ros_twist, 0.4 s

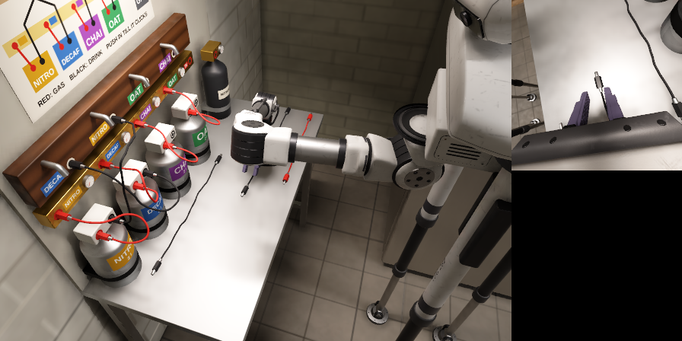R 684 -134 70, 7 55 -83, 99 -11 1, 28. Base. Camera 357 671 987, 25 -64 -73, -95 -32 -4

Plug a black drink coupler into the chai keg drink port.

twist: {linear: {x: 0.004, y: 0.014, z: -0.022}, angular: {x: -0.13, y: 0.01, z: 0.05}}
gripper: {position: 0.028}
cmd_vel: {linear: {x: 0.000, y: 0.000}, angular: {z: 0.000}}
